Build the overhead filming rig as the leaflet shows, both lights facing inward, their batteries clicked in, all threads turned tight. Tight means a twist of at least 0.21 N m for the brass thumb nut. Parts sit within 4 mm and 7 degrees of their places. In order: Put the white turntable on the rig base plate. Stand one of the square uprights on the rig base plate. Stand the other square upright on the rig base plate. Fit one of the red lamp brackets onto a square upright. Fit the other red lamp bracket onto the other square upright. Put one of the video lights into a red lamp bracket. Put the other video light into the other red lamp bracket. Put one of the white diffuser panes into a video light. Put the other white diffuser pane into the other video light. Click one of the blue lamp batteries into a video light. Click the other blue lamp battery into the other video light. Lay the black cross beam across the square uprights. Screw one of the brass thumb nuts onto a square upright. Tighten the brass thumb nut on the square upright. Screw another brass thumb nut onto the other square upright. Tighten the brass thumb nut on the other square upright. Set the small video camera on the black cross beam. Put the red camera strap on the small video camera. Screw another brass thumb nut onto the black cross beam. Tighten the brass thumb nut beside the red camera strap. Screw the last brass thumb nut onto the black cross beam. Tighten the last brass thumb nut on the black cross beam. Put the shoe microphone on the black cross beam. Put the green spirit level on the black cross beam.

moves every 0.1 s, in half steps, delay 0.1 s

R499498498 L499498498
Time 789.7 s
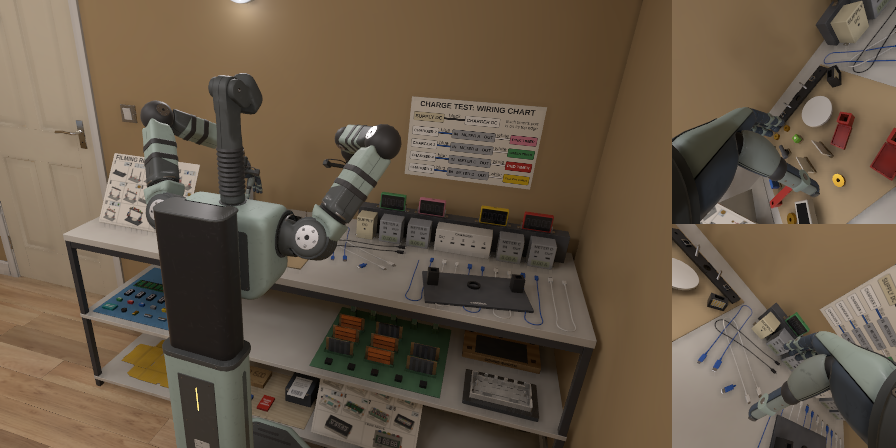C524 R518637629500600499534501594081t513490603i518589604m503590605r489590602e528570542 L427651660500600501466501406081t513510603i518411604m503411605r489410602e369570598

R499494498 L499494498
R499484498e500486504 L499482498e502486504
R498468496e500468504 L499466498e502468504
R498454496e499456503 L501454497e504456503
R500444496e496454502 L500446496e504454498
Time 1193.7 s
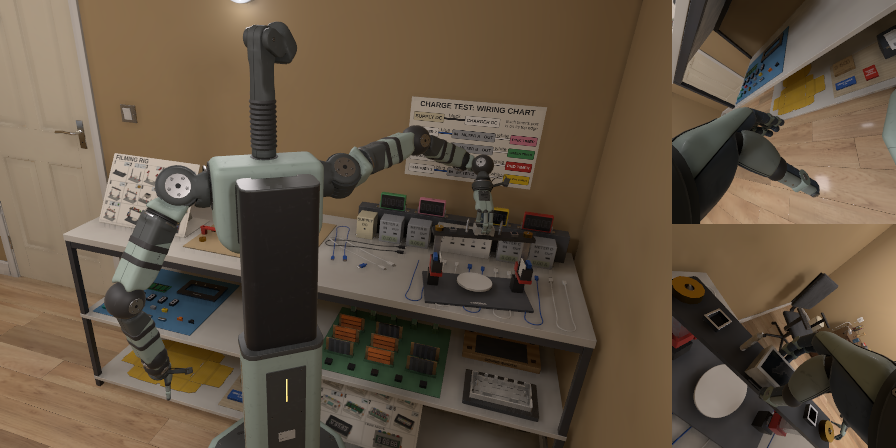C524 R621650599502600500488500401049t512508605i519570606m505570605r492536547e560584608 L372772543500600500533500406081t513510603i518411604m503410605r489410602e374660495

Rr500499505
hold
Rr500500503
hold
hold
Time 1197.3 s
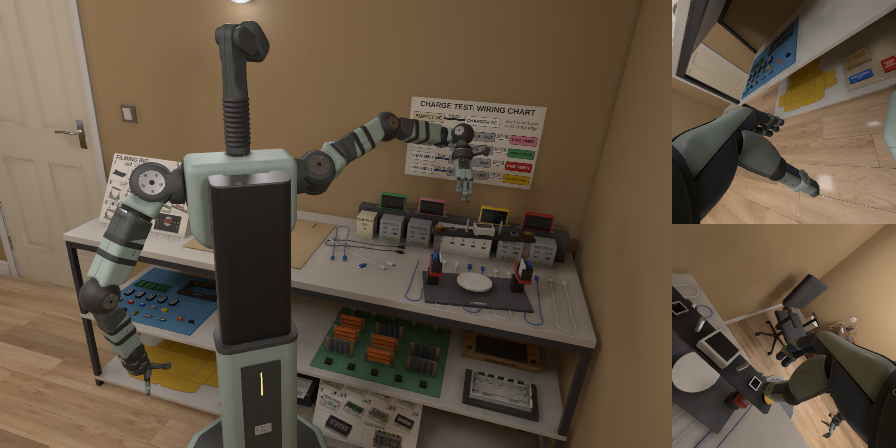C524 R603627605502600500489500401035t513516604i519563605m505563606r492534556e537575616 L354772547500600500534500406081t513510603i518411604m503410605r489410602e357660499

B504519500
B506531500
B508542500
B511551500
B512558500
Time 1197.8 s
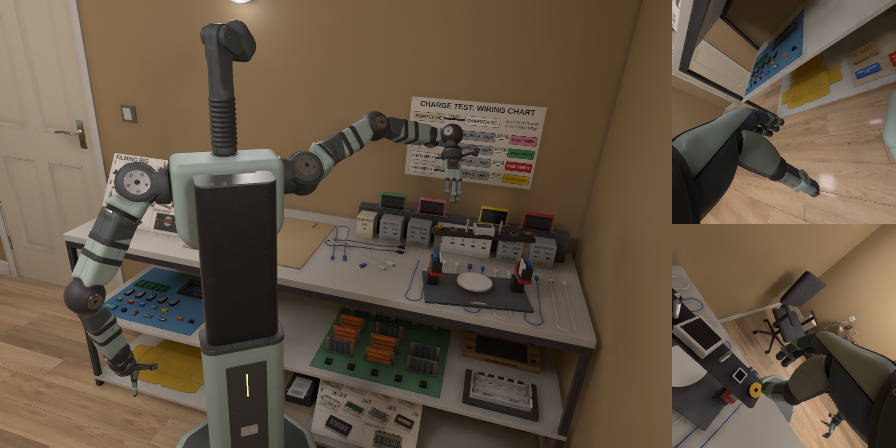C524 R591627604502600500489500401035t513516604i519563605m505563606r492534556e524574614 L342771545500600500534500406081t513510603i518411604m503410605r489410602e345660497

B513563500
B513565500
B513566500
B513565500
B512561500
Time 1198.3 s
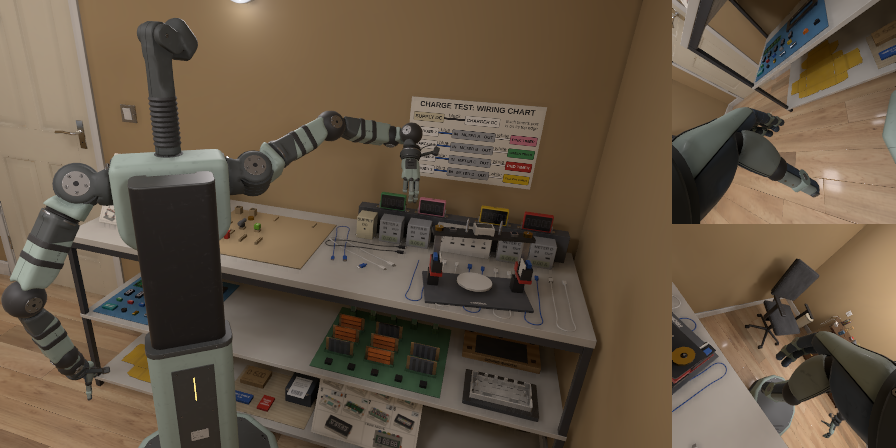C524 R557626599502600500489500401035t513516604i519563605m505563606r492534556e491575609 L308772540500600500534500406081t513510603i518411604m503410605r489410602e312660493

B511554500
B510546500
B508537500
B505527500
B503515500
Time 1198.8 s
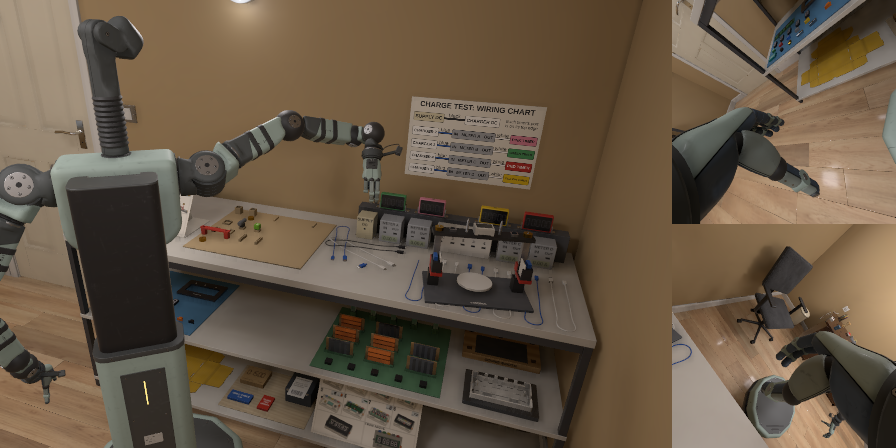C524 R529626595503600500489500401035t513516604i519563605m505563606r492534556e464575606 L280772536501600500534500406081t513510603i518411604m503410605r489410602e284660489

hold
hold
hold
hold
hold
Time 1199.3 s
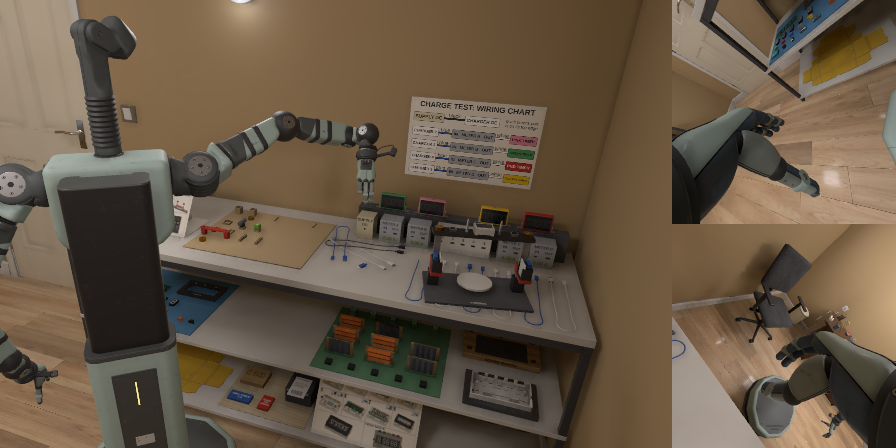C524 R527627595502600500489500401035t513516604i519563605m505563606r492534556e460575605 L277771536500600500534500406081t513510603i518411604m503410605r489410602e281660488

hold
hold
hold
hold
hold
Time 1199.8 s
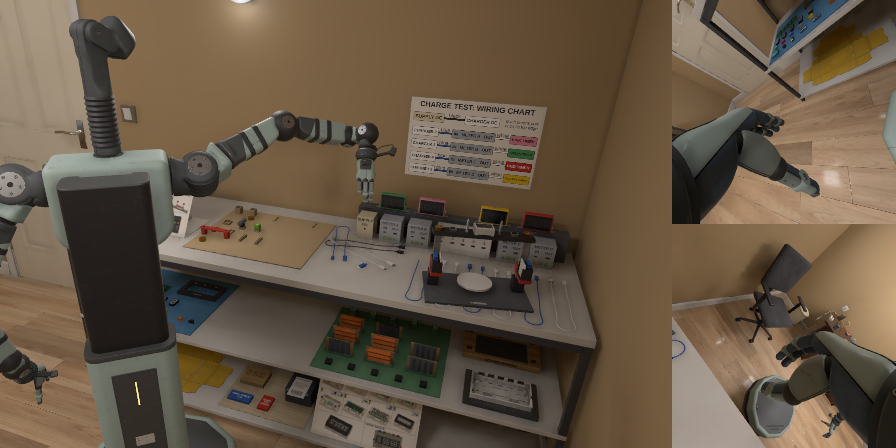C524 R526627594502600500489500401035t513516604i519563605m505563606r492534556e460575605 L277772536500600500534500406081t513510603i518411604m503410605r489410602e281660488

R479506507500490500500
R455516519500478500500
R429526533500464500500r500500499e464406472
R411532546500454500500e458398462
R402536558502450499500
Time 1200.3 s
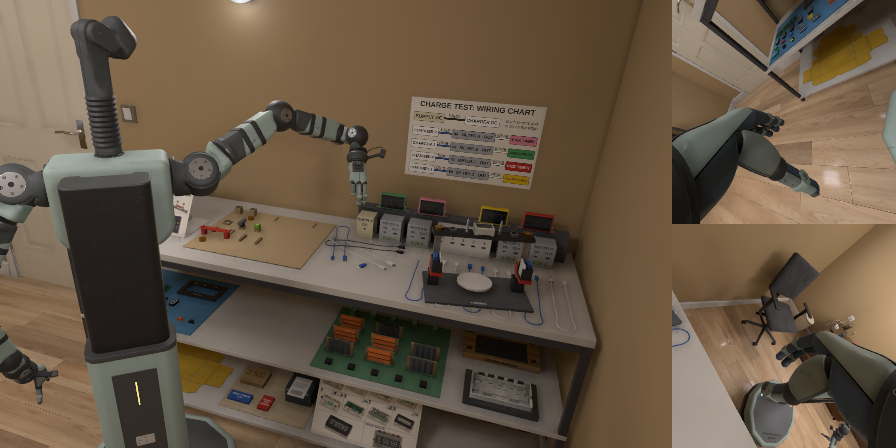C524 R516632600502600500508500400035t513516604i519563605m505563606r492534556e453559600 L277772536500600500534500406081t513510603i518411604m503410605r489410602e280660488

R403542560500450500500
R404546562500450500500
R405546563500450500500
R403544564500450500500
R402542563500450500500
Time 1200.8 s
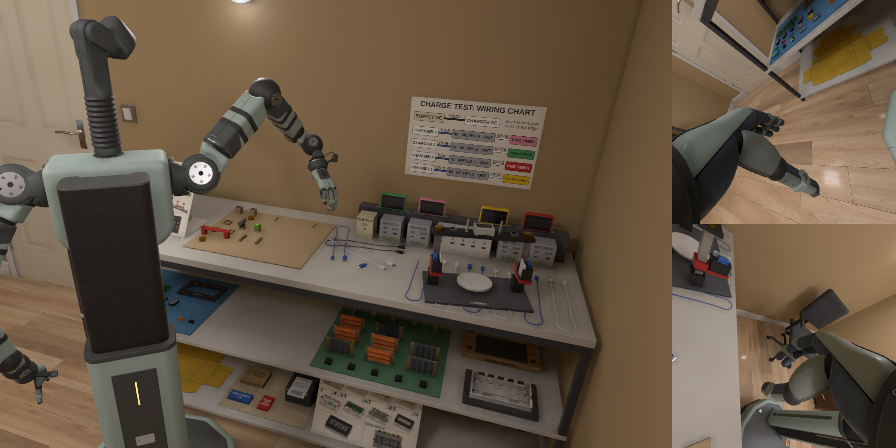C524 R493642615502600501548500412034t513516604i519563605m505563606r492534555e447551598 L277772536500600500534500406081t513510603i518411604m503410605r489410602e281660488

R402542563500450500500
R402542563500448500500
R403542564501446502500
R405542563501446502500
R405540563500446500500
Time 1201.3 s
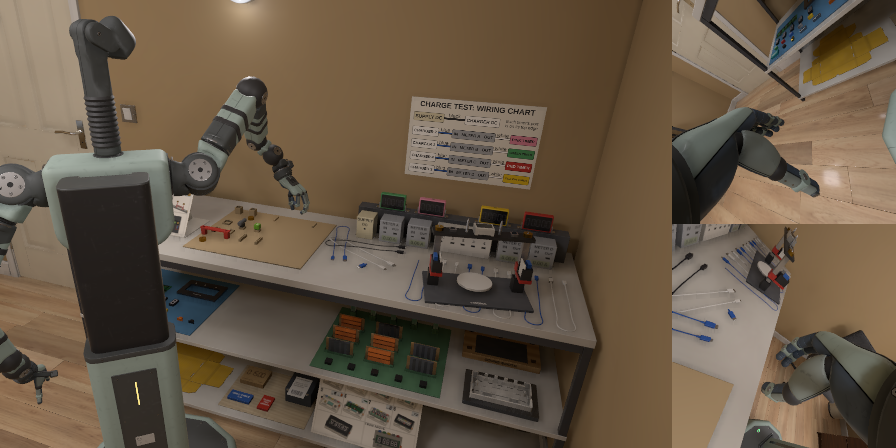C524 R467654632501600501583500445034t513516604i519563605m505563606r492534555e436553608 L277772536500600500534500406081t513510603i518411604m503410605r489410602e281660488

R406540565500444500500
R404540566500440500500
R405538563500438500500
R405538563501436502500
R405536563501436502500
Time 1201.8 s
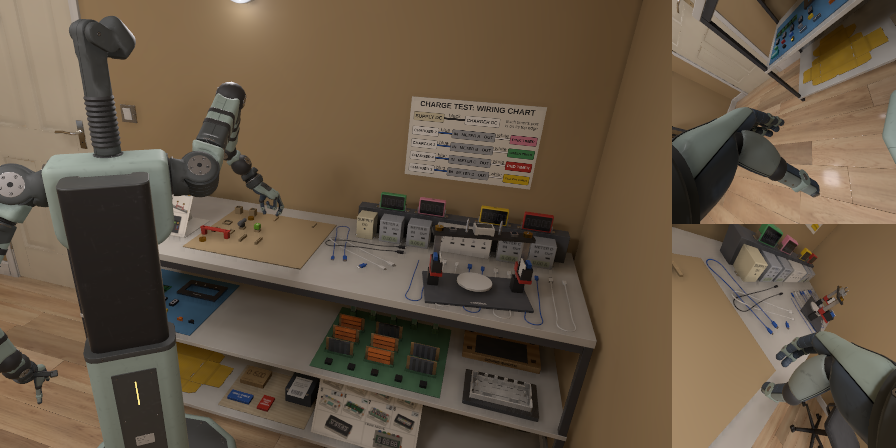C524 R442665650501600501600499495034t513516604i519563605m505563606r492534555e418559619 L277772536500600500534500406081t513510603i518411604m503410605r489410602e281660488

R410534560500434500500
R414534558500434500500
R417532556500434500500
R422530553500434500500
R427532550502432499500
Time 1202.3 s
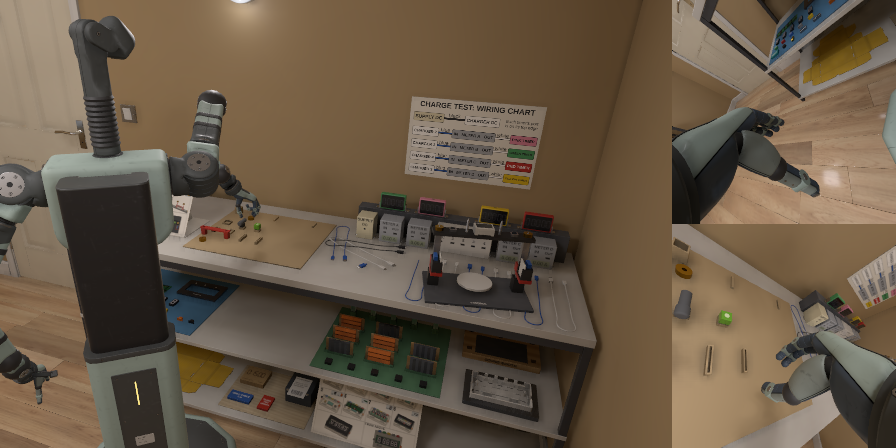C524 R418674667500600500585500553034t513516604i519563605m505563606r492534555e403566624 L277772536500600500534500406081t513510603i518411604m503410605r489410602e281660488

R432534546503434501500
R437538543501438502500
R446540538500442500500
R459540528500460500500
R471538519501480502500
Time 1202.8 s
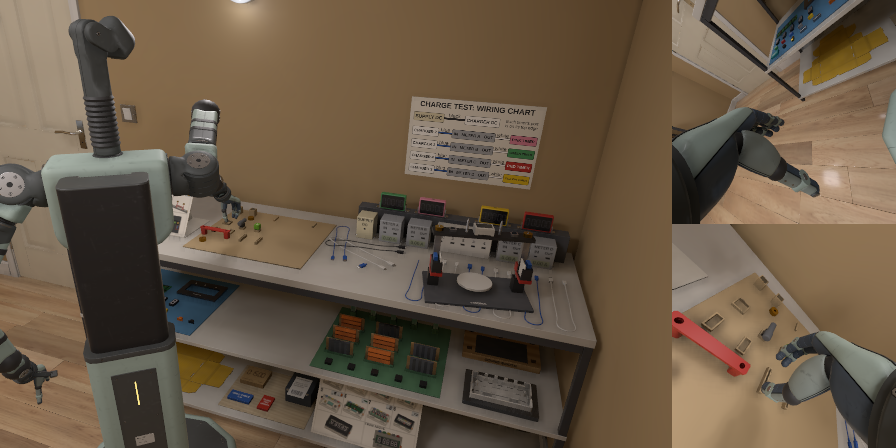C524 R400685679500600500542500591034t513516604i519563605m505563606r492534555e397574627 L277772536500600500534500406081t513510603i518411604m503410605r489410602e281660488

R483532510501492502500
R492526502
R497514499
hold
hold
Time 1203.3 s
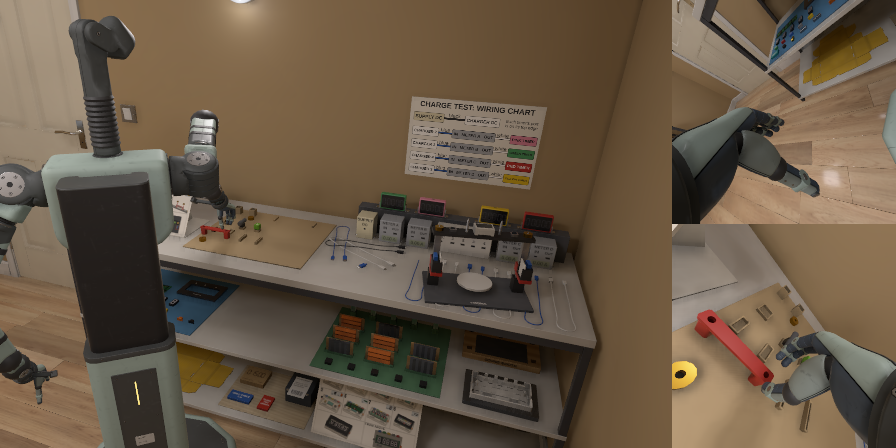C524 R395692682500600500532500595034t513516604i519563605m505563606r492534555e395581629 L277772536500600500534500406081t513510603i518411604m503410605r489410602e281660488

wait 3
R504500500
hold
R504500500
hold
hold
R501498497
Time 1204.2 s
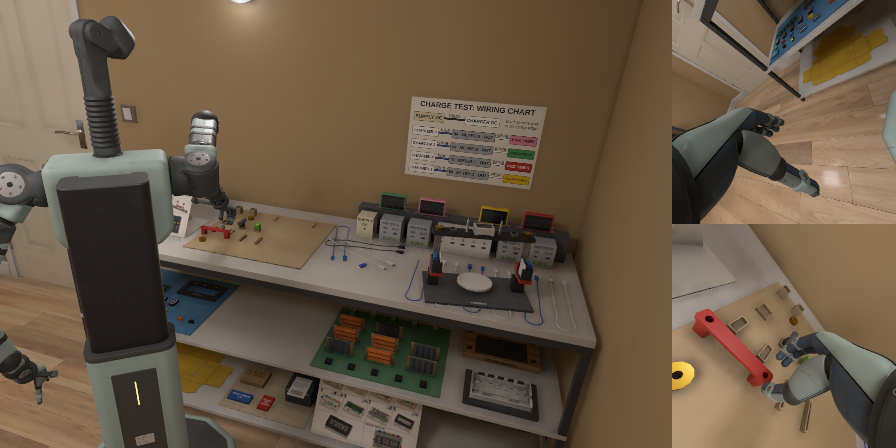C524 R395693682500600500533500595034t513516604i519563605m505563606r492534555e396582629 L277772536500600500534500406081t513510603i518411604m503410605r489410602e281660488

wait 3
R501510497
R501522497
R500528496
R499526498502500499500
R499522498
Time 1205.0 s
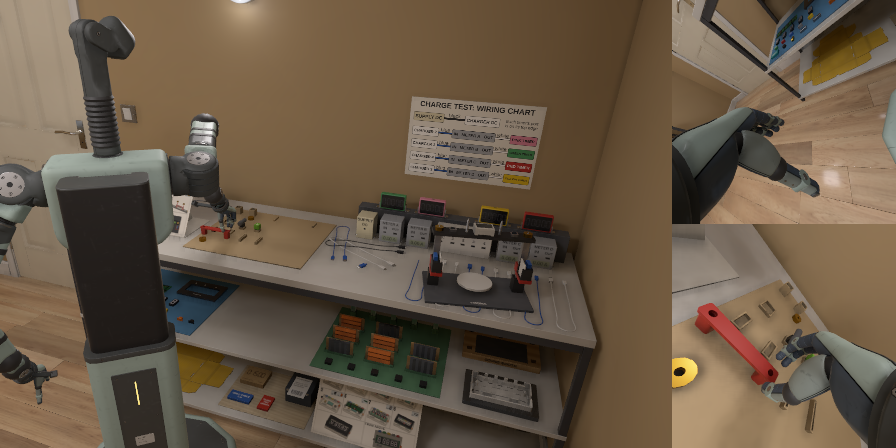C524 R395696682500600500533500595034t513516604i519563605m505563606r492534555e395585629 L277772536500600500534500406081t513510603i518411604m503410605r489410602e281660488

R502518499
R502510499
hold
hold
hold
